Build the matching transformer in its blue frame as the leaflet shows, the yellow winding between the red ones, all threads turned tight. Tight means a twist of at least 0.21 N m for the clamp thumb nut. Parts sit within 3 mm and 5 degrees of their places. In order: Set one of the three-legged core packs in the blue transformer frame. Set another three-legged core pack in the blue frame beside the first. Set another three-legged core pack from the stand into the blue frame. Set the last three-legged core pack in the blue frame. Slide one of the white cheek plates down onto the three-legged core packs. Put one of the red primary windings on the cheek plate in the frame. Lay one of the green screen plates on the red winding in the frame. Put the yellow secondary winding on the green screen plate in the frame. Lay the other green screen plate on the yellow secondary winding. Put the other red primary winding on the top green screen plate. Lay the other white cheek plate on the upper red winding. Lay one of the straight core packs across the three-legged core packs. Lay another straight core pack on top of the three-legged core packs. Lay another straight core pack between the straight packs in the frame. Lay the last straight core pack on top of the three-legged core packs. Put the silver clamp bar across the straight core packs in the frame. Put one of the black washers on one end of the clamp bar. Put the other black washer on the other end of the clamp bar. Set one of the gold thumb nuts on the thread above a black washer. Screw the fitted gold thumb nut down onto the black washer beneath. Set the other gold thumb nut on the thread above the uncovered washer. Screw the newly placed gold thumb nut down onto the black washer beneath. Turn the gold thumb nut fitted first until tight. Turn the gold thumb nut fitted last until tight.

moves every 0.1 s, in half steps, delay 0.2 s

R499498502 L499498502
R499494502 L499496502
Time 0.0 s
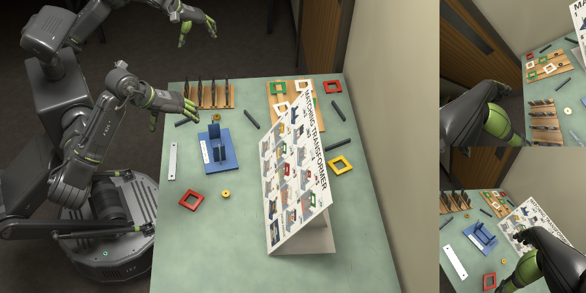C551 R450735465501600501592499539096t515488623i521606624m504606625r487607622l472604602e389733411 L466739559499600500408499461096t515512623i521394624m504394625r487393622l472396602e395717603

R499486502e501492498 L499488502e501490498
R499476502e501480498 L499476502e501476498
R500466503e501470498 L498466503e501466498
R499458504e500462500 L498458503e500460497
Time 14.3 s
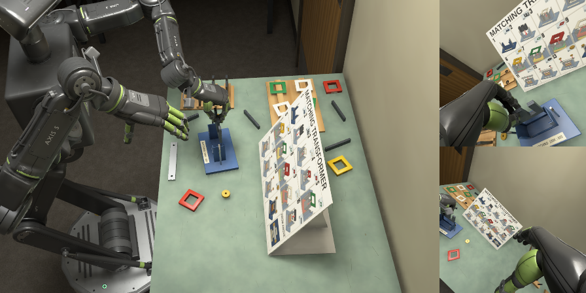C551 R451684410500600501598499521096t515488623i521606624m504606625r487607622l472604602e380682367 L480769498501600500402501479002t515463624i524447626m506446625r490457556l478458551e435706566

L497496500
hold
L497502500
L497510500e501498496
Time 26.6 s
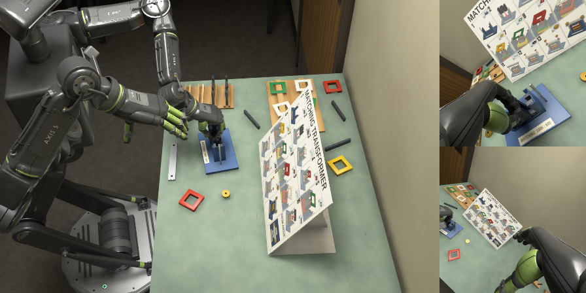C551 R451684409501600501598499521096t515488623i521606624m504606625r487607622l472604602e380682368 L474788496501600502401502487002t515464624i524446625m507447625r490457556l478459551e435712563

hold
L496498502t501485495i498506498m499509495
Lt500495498i499502499m499503498
L496496502t500501500i500499500m500499500
L497494500t500503500i501497500m500497500
L497486500t500504500i500496500m500496500
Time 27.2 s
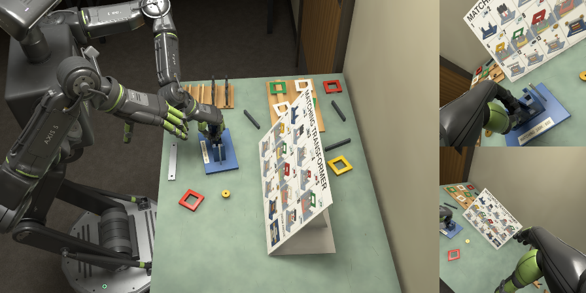C551 R451684410501600501598499521096t515488623i521606624m504606625r487607622l472604602e380682368 L474789496501600502401502487005t515465624i523445625m507446625r490457556l478459551e435712563

L497476500t500502500i500495500m500493500r500501501l500501501
L499460502i500496500r500501502l501503503
L498448509t500503500i500494500m500493500r500502506l500502505
L496444538r500501504e488460539
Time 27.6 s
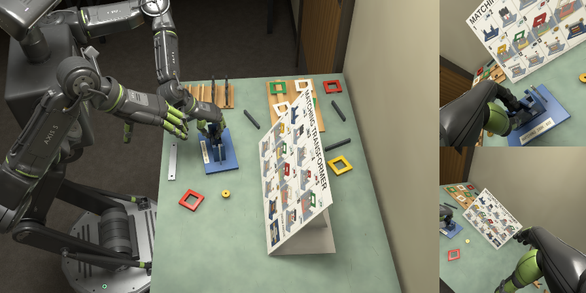C551 R451684409501600501598499521096t515488623i521606624m504606625r487607622l472604602e380682368 L474784496501600502401502487013t515468624i524440625m507440625r490458557l478460552e435709564

L498446569500504500500l500500502e477456566
L499450587499506502500r500500502l500499503e467460583
L496458590499506502500e460470585
L496460590499506502500t500500501r500500502e455476581
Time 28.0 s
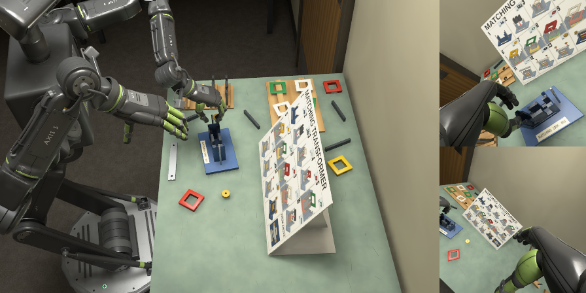C551 R451684409501600501598499521096t515488623i521606624m504606625r487607622l472604602e381682367 L474773508501600501401501489020t515471624i524436625m507435625r490459561l478461556e431701577

L498466592502506501500r500500502l501500502e449480582
L496480593502508501500r500500502e446490577
L497498596499508502500r500500502e441504576
L498514594499506502500r500500502l500501501e443510567
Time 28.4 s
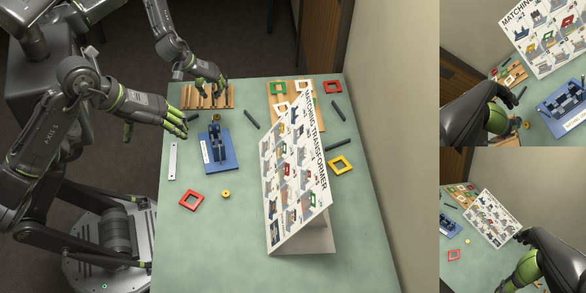C551 R451684409501600501598499521096t515488623i521606624m504606625r487607622l472604602e381682367 L474767528500600501400500494020t515471625i524436625m507435625r490459564l479460559e420697595

L499528593500506500500
L497538589500506500500
L496544588499506502500
L495550585500506500500
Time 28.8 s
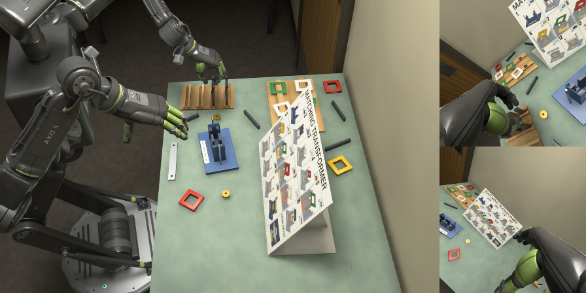C551 R451683410501600501598499521096t515488623i521606624m504606625r487607622l472604602e381682367 L474772547499600500400499499020t515471625i524436625m507435625r490459566l478461560e407701608

L497548579500504500500e457518533
L498530549e478508516
L499506517
hold
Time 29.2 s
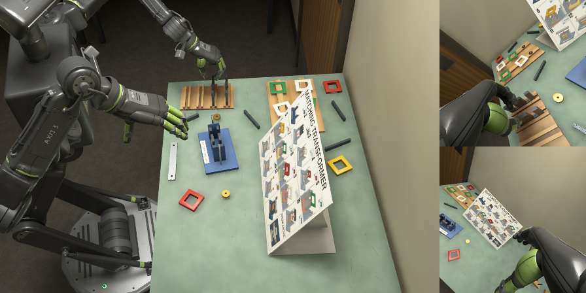C551 R451683410501600501598499521096t515488623i521606624m504606625r487607622l472604602e381682367 L473781562499600500400499502020t515471625i524436625m507435625r490459566l478461560e399705615

hold
hold
L497498500
L497510500
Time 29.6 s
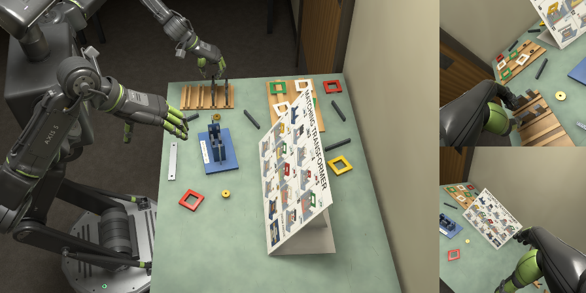C551 R451684409501600501598499521096t515488623i521606624m504606625r487607622l472604602e381682367 L473782562499600500400499502020t515471625i524436625m507435625r490459566l478461560e399706615

L497532500
L497542500
L499538502
L499528502
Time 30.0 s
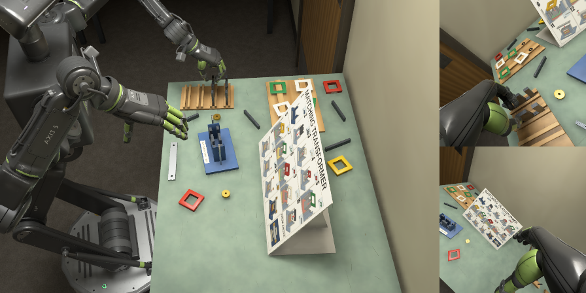C551 R451683410501600501598499521096t515488623i521606624m504606625r487607622l472604602e381682367 L473787562498600500400498502020t515471625i524436625m507435625r490459566l478461560e400709615

L497518500
L497510500
hold
hold
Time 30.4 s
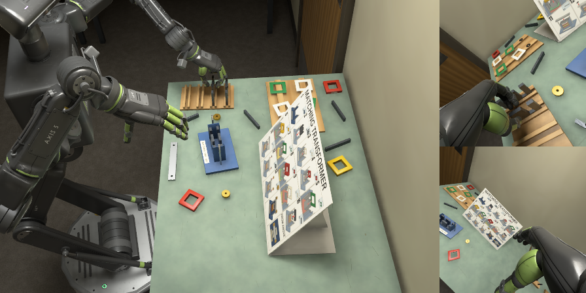C551 R451683410501600501598499521096t515488623i521606624m504606625r487607622l472604602e381682367 L473792562498600500400498502020t515471625i524436625m507435625r490459566l478461560e401712614

Lt500494500i500504500m500505500
hold
Lt500494500i500504500m500505500
Lt500494500i500504500m500505500
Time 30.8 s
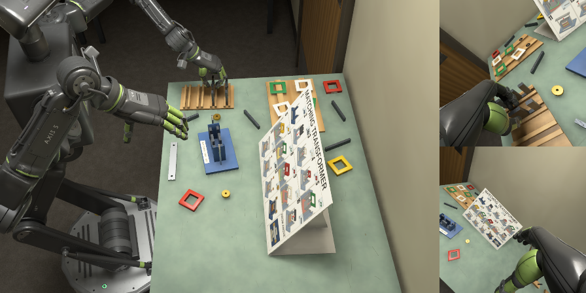C551 R451683410501600501598499521096t515488623i521606624m504606625r487607622l472604602e381682367 L473792562499600500400499502013t515467625i524438625m507438625r490459566l478461560e401712614

Lt500495500i500504500m500505500
Lt500495500i500505500m500505500
Lt500499499i500505500m499500500
Lt500493498i499502500m499503499
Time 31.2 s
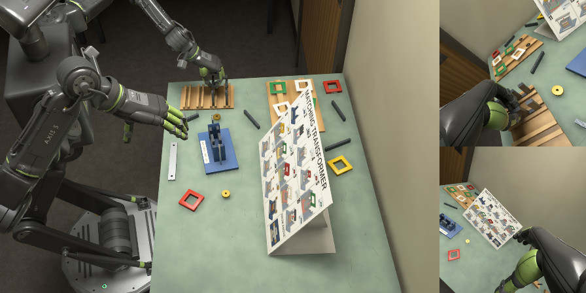C551 R451683410501600501598499521096t515488623i521606624m504606625r487607622l472604602e381682367 L473792562499600500400499502005t515463625i524442626m507443626r490459566l478461560e401712614

Lt501484495i499504498m499506497r500500498l501499498
Lt502477491i498508496m499510495r500500497
Lt503476490i498510495m499511494l501500497
L499490502i498511496r500500497l501500497
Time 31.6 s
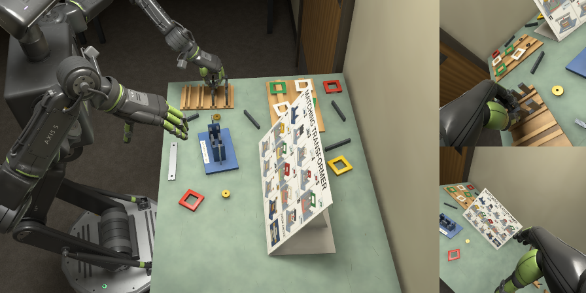C551 R451683410501600501598499521096t515488623i521606624m504606625r487607622l472604602e381682367 L473792562499600500400499502003t515461625i524443625m506443626r490459564l479460559e401712614

L499478502t503478491m500512494r500500497
L499456502l500500498
L497434500r500500497l500500498e489462504
L497408500e489450501
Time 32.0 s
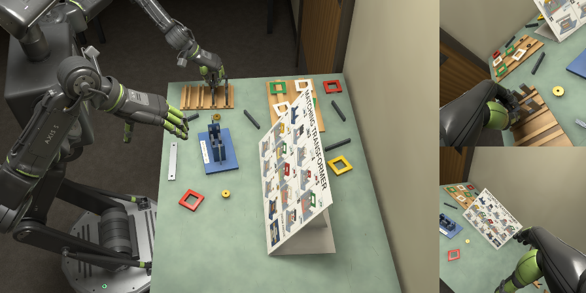C551 R451684410500600501598499521096t515488623i521606624m504606625r487607622l472604602e381682367 L473788562498600500400498502002t515460625i524443625m506443625r490459561l479460556e400710615

L497400500r500499497l500499498e487450500
L498432499
L497476500r499499498l500499498
L499496502
